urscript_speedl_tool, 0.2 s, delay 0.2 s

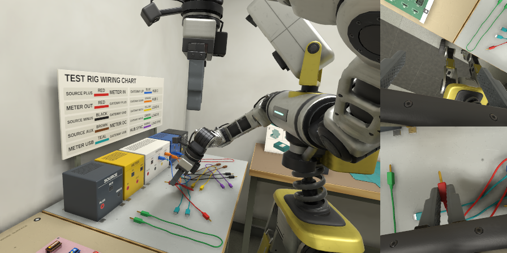R -37 370 769, -48 87 12, 23 0 97, 11. L 12 30 394, 0 100 0, 7 0 100, 110. Base. Camera 453, 1 20 98, 100 -6 0

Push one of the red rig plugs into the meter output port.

speedl(in_tool([0.140, 0.001, 0.140, -0.02, 0.00, 0.02]), a=5) # right
rq_move(255) # right
speedl(in_tool([0.000, 0.000, 0.000, 0.00, 0.00, 0.00]), a=5) # left
rq_move(0) # left
set_base([0.000, 0.000, 0.00])
